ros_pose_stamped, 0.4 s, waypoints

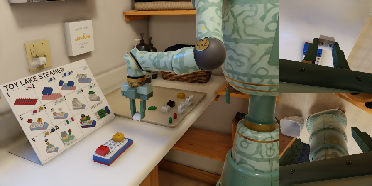R 250 -35 15, 0 0 -100, 0 -100 0, 110. L 2 498 99, 1 0 -100, -60 -80 0, 30. Base. Camera -943 589 522, 94 -10 -34, -12 -99 -5
right_pose: {position: {x: 0.2504, y: -0.0354, z: 0.0145}, orientation: {x: -1.000, y: 0.000, z: 0.000, w: 0.000}}
right_gripper: {position: 0.1100}
left_pose: {position: {x: 0.0020, y: 0.4982, z: 0.0992}, orientation: {x: -0.948, y: 0.319, z: -0.005, w: 0.000}}
left_gripper: {position: 0.0304}
base: {forward: 0.0000, left: 0.0000, turn_left: 0.000}

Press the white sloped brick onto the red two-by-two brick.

right_pose: {position: {x: 0.2503, y: -0.0351, z: 0.0145}, orientation: {x: -1.000, y: 0.000, z: 0.000, w: 0.000}}
left_pose: {position: {x: -0.1043, y: 0.6000, z: 0.0969}, orientation: {x: -0.952, y: 0.306, z: -0.002, w: -0.001}}
left_gripper: {position: 0.0000}
base: {forward: -0.0001, left: 0.0000, turn_left: 0.000}
